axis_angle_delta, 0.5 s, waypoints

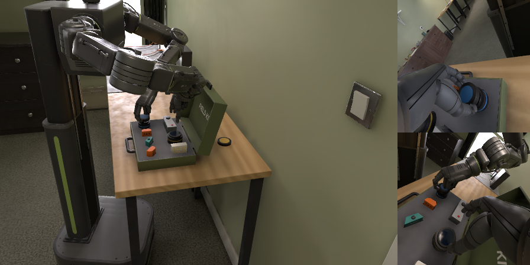R 360 -108 954, -14 -3 -99, -31 95 1, 67, tips 12 -1 104, 20 79 105, 5 79 105, -9 33 56, -18 32 50. L 218 -5 887, 0 0 -100, 45 89 0, 42, tips 13 -11 104, 20 -66 105, 5 -66 105, -9 -35 47, -18 -36 43. Base. Camera 477 -1175 1485, -2 87 -49, 100 5 4

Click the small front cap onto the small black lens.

right position: 0.0 0.0 0.0; gripper: 6.7; thumb: 0.0 0.0 0.0; index: 0.0 0.0 0.0; middle: 0.0 0.1 0.0; ring: 0.0 0.0 0.0; little: 0.0 0.0 0.0
left position: 0.0 0.2 -0.2; rotation: -0.96 -0.27 0.00 1.5; gripper: 2.7; thumb: 0.0 -1.6 -0.3; index: -0.1 0.8 -0.1; middle: 0.0 0.8 -0.2; ring: 0.0 0.0 0.0; little: 0.0 0.0 0.0
base: 0.0 0.0 0.0
